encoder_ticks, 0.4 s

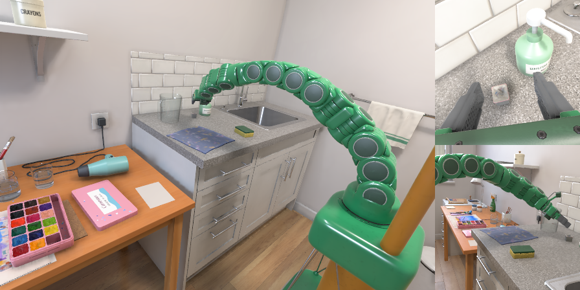R joints -7 19 -2 13 -55 14 -103, 999 7 1018, 70 -43 -57, -52 -86 1, 71. Camera 0 903 1340, 62 -68 -40, -69 -71 13
1964,2267,2021,2192,1418,2202,877,71

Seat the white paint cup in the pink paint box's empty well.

1977,2268,2019,2193,1405,2188,877,71
